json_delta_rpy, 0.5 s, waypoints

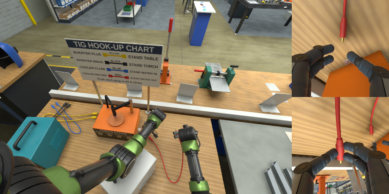R 561 -126 153, 34 33 -88, -51 85 12, 8, tips 0 -13 144, 12 13 146, -12 12 146. L 577 76 80, 23 4 -97, -69 71 -13, 24, tips 0 21 145, 12 -20 146, -12 -20 146. Base. Camera 112 13 978, 66 11 -74, 17 -99 0

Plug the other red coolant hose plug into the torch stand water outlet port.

{"right": {"position": {"x": -0.1, "y": -0.2, "z": 0.2}, "grip": 0.00, "thumb": {"thumb_x": 0.0, "thumb_y": 29.4, "thumb_z": -16.4}, "index": {"index_x": 0.0, "index_y": -28.8, "index_z": -16.0}, "middle": {"middle_x": 0.0, "middle_y": -27.8, "middle_z": -15.8}}, "left": {"position": {"x": -16.7, "y": -22.6, "z": -62.1}, "rotation": {"roll": 1.9, "pitch": 2.8, "yaw": -8.4}, "thumb": {"thumb_x": 0.0, "thumb_y": 0.4, "thumb_z": 0.0}, "index": {"index_x": 0.0, "index_y": -0.1, "index_z": -0.1}, "middle": {"middle_x": 0.0, "middle_y": 0.1, "middle_z": 0.0}}, "base": {"forward": 0.1, "left": -0.2, "turn_left": 0.0}}
